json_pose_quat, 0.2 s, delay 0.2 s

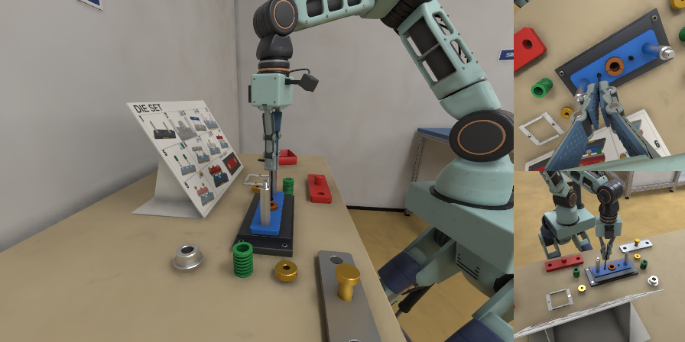R 496 -35 133, 1 -1 -100, 48 88 0, 4. Base. Camera 565 467 272, -7 -95 -30, -100 7 -1
{"arm": {"position": [0.496, -0.035, 0.133], "rotation": [0.008, 0.246, 0.969, -0.002], "gripper": 0.004}, "base": [0.000, 0.000, 0.000]}

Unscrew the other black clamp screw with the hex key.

{"arm": {"position": [0.496, -0.036, 0.136], "rotation": [0.006, 0.096, 0.995, 0.004], "gripper": 0.000}}
